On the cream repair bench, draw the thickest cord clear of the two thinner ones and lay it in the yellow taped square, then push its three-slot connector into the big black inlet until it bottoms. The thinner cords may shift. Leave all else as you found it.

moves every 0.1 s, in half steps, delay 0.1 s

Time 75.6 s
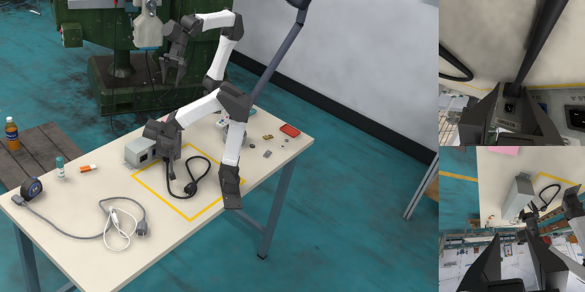C537 R484742658485571431598500478050 L492795604499580561400502496039

L507506504499500497461
hold
hold
hold
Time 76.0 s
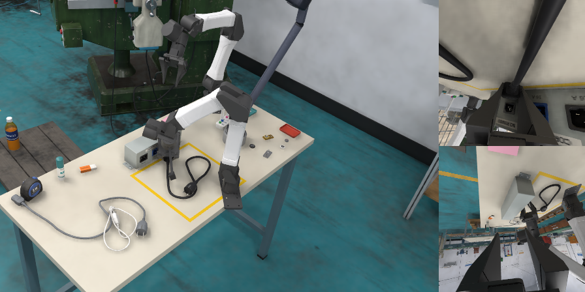C537 R484742658485571431598500478050 L492795604499579561400502496032

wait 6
L505496491499492497500
L501484482499484497500
L498470468500472500500
L493462456499462502500
L489464452499456502500
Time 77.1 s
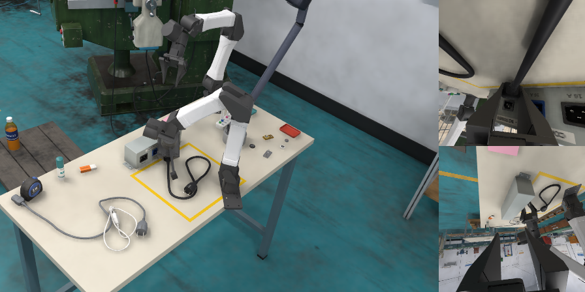C537 R484742658485571431598500478050 L491792601492579560401502484032

L488472453499456502500
L484482456500456500500
L479488457499456502500
L473492459501456503500
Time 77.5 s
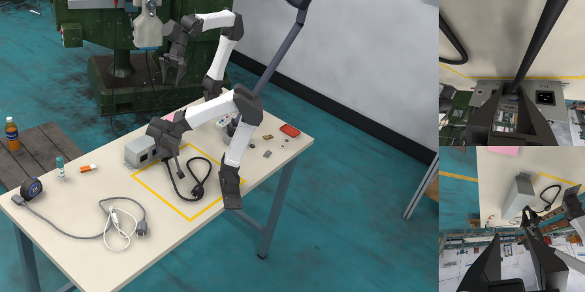C537 R484742658485571431598500478050 L487787592473579554411500455032

L470494461500456504500
L468496465500456504500
L469496470498460503500
L477496477499468502500
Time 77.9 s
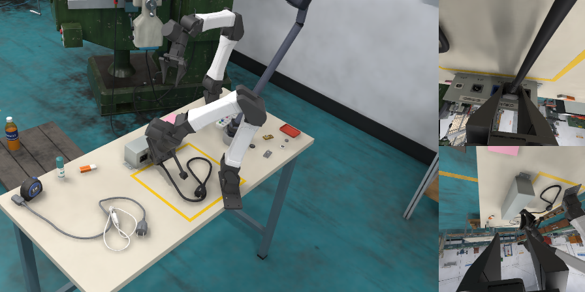C537 R484742658485571431598500478050 L482787586460579546424498436032

L484496484501478503500
L490498489
hold
hold
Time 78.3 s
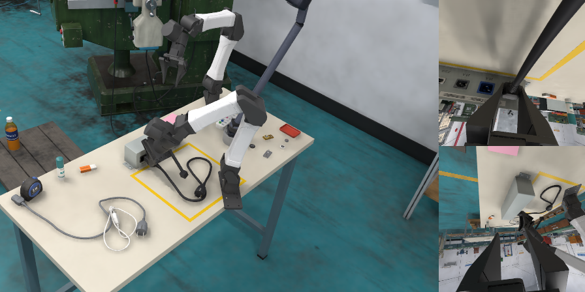C537 R484742658485571431598500478050 L479786583454579541431497427032

L499498497500496500500
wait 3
L498506503
L496512507501496498500
L493518508501494498500
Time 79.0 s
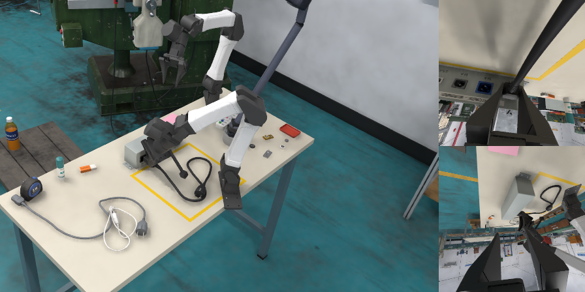C537 R484742658485571431598500478050 L479787584453579540432497427032

L493518508501494498500
L496514507
hold
hold
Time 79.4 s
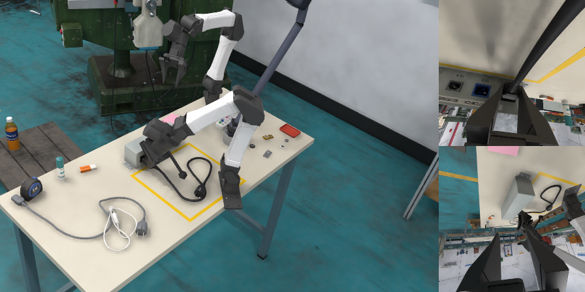C537 R484742658485571431598500478050 L478789584453579539434497425032

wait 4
L498500511504502500500
L494496518508506502500
L493492524510508503500
L494490526510510503500
L497492524509508501500
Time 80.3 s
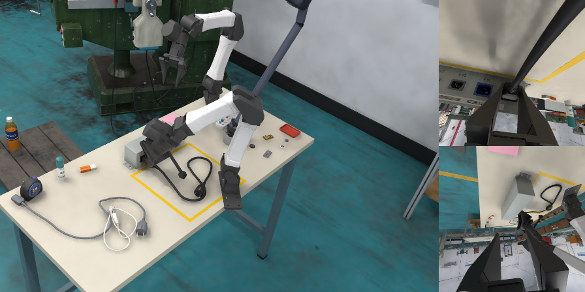C537 R484742658485571431598500478050 L478788586454578543432499427032

L500496523508506498500
L505498524509506496500
L507498523509506496500
L514502524510506492500
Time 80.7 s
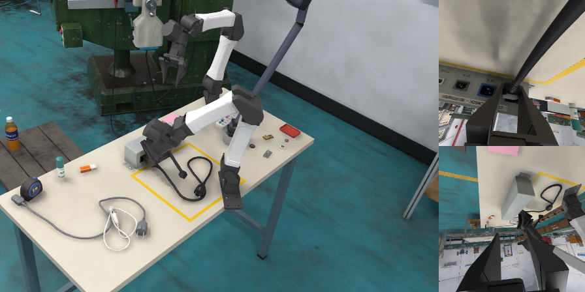C537 R484742658485571431598500478050 L479789587456578544431501428032

L520504526511508490500
L518504525
hold
hold
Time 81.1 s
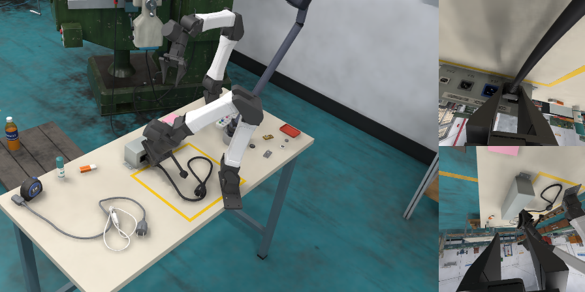C537 R484742658485571431598500478050 L481789589459578547429505430032

hold
hold
L496498500498498499500
L485494486495494501500
L480490479491490504500
